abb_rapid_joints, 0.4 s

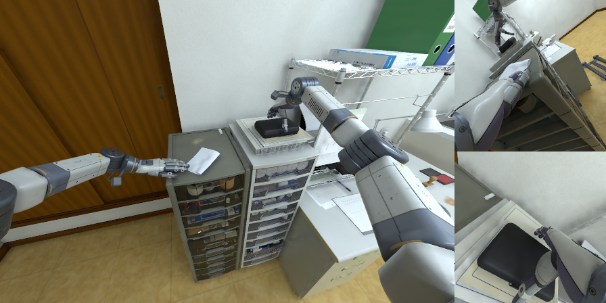R joints 86 39 -61 42 68 -68 0, 759 -434 1167, 0 0 -100, 100 0 0, 96, tips 15 -30 112, 21 122 113, 4 124 114, -12 124 110, -29 119 90. L joints 90 22 -124 48 -2 56 82, 673 95 1009, 3 -31 -95, -9 95 -31, 29, tips 56 -104 74, 27 -144 97, 4 -154 102, -18 -144 98, -40 -124 84. Torso joints 795. Base. Head -15 36. Camera 133 -23 1523, 78 -21 -59, -26 -97 0
T_ROB_R: MoveAbsJ [86.2,39.1,-61.4,42.1,68.2,-68.2,-0.5], vmax, fine, tool0;
T_ROB_R: g_MoveTo 96.0;
T_ROB_R: Set_thumb [14.8,-30.0,111.7];
T_ROB_R: Set_index [21.1,122.0,113.0];
T_ROB_R: Set_middle [3.7,123.7,113.5];
T_ROB_R: Set_ring [-12.4,124.3,109.7];
T_ROB_R: Set_little [-28.8,119.2,90.2];
T_ROB_L: MoveAbsJ [90.5,22.5,-124.5,48.4,-2.1,55.6,81.9], vmax, fine, tool0;
T_ROB_L: g_MoveTo 29.5;
T_ROB_L: Set_thumb [55.9,-104.1,74.1];
T_ROB_L: Set_index [26.6,-143.6,96.8];
T_ROB_L: Set_middle [4.2,-153.5,102.1];
T_ROB_L: Set_ring [-17.8,-144.4,97.8];
T_ROB_L: Set_little [-40.3,-123.7,84.4];
Set_torso [795.1];
Set_base [0.0,0.0,0.0];
Set_head [-15.0,35.9];

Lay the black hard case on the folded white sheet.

T_ROB_R: MoveAbsJ [83.7,39.2,-61.0,42.4,68.0,-66.0,-0.4], vmax, fine, tool0;
T_ROB_R: Set_thumb [14.8,-19.9,117.3];
T_ROB_R: Set_index [21.1,115.2,117.4];
T_ROB_R: Set_middle [3.8,118.7,116.0];
T_ROB_R: Set_ring [-12.4,121.6,112.2];
T_ROB_R: Set_little [-28.8,117.2,92.2];
T_ROB_L: MoveAbsJ [90.5,21.9,-125.1,47.7,-2.5,55.7,82.6], vmax, fine, tool0;
T_ROB_L: g_MoveTo 26.1;
T_ROB_L: Set_thumb [56.1,-104.2,74.1];
T_ROB_L: Set_index [26.4,-142.9,97.5];
T_ROB_L: Set_middle [4.1,-146.7,108.0];
T_ROB_L: Set_ring [-17.7,-144.2,98.0];
T_ROB_L: Set_little [-40.6,-124.6,83.1];
Set_base [0.0,0.1,0.0];
Set_head [-15.2,35.9];
